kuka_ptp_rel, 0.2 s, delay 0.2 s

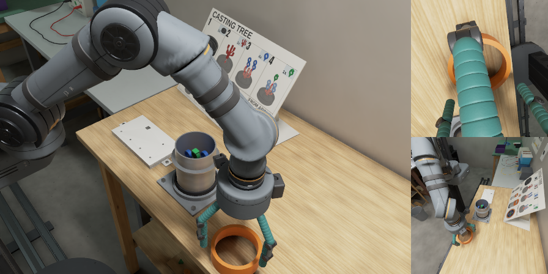R joints 74 -21 44 96 -12 47 -4, 342 -468 911, -1 1 -100, -88 -48 0, 128. Torso joints 804. Base. Camera 6 -742 1575, 50 56 -66, 75 -66 1

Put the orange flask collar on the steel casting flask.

PTP_REL {A1 -0.10, A2 0.19, A3 3.34, A4 0.24, A5 1.18, A6 -4.21, A7 1.08}
